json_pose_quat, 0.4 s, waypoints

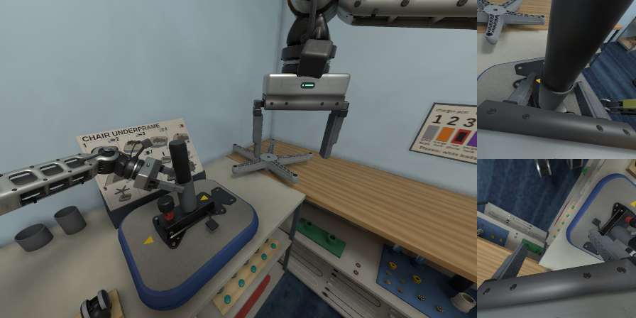R 395 -84 431, 0 0 -100, 0 100 0, 110. L 558 208 240, 25 -83 -50, -96 -29 0, 69. Base. Head 2 27. Camera 132 3 547, 89 3 -46, 3 -100 0
{"right": {"position": [0.395, -0.084, 0.431], "rotation": [0.000, 0.000, -1.000, 0.000], "gripper": 0.110}, "left": {"position": [0.558, 0.208, 0.240], "rotation": [0.297, 0.695, -0.519, 0.399], "gripper": 0.069}, "base": [0.000, 0.000, 0.000], "head": [0.031, 0.474]}

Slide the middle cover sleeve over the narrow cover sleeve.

{"left": {"position": [0.540, 0.268, 0.283], "rotation": [0.250, 0.747, -0.444, 0.426]}}
